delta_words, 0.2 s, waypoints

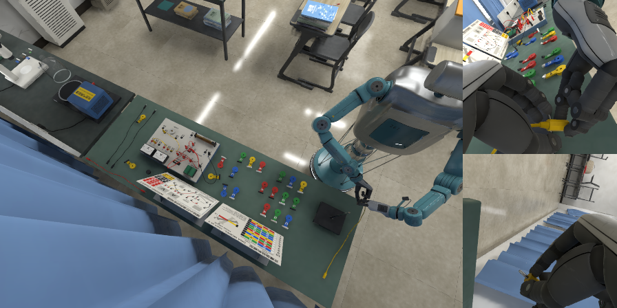R 688 1247 216, -10 57 -81, 99 0 -12, 1, tips 16 35 124, 16 58 125, 6 44 66. L 686 1229 193, -13 96 25, 95 19 -24, 25, tips 15 -27 125, 24 -66 125, 6 -67 125. Base. Camera 1378, -4 92 38, 100 5 0

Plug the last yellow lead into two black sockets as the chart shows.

R tipaway 0 close 1t500506498i501495499m500500500 L right 0t500500500i500500500m500500500 B500500500
